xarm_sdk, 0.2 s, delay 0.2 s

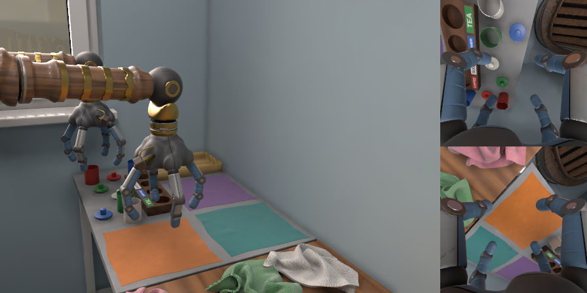R 599 -73 939, 0 0 -100, -14 99 0, 118, tips 0 -67 179, 70 0 179, 0 70 179, -70 0 179. L 453 304 945, 0 1 -100, -46 -89 0, 118, tips 0 67 179, 70 0 179, 0 -70 179, -70 0 179. Base. Camera 447 -871 1341, 32 90 -30, 95 -33 3
right.set_servo_cartesian([598.7, -72.8, 939.1, -179.9, -0.1, -172.0])
right.set_gripper_position(514)
right.move_thumb(0.0, -67.5, 179.0)
right.move_index(70.2, 0.0, 178.8)
right.move_middle(0.0, 70.2, 178.8)
right.move_ring(-70.5, 0.0, 178.8)
left.set_servo_cartesian([453.2, 304.3, 945.3, -179.7, 0.2, -27.3])
left.set_gripper_position(512)
left.move_thumb(0.0, 67.5, 178.6)
left.move_index(69.8, 0.0, 178.7)
left.move_middle(0.0, -69.8, 178.7)
left.move_ring(-69.8, 0.0, 178.7)
base.move(0.0, 0.0, 0.0)

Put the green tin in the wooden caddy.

right.set_servo_cartesian([602.7, -78.6, 938.2, -180.1, 0.3, -171.5])
right.set_gripper_position(403)
right.move_thumb(0.0, -53.5, 177.0)
right.move_index(51.2, 0.0, 176.8)
right.move_middle(0.0, 51.2, 176.8)
right.move_ring(-51.6, 0.0, 176.8)
left.set_servo_cartesian([459.7, 300.2, 943.7, -180.1, 0.1, -28.5])
left.set_gripper_position(456)
left.move_thumb(0.0, 64.3, 178.7)
left.move_index(65.0, 0.0, 178.7)
left.move_middle(0.0, -65.0, 178.7)
left.move_ring(-65.0, 0.0, 178.7)
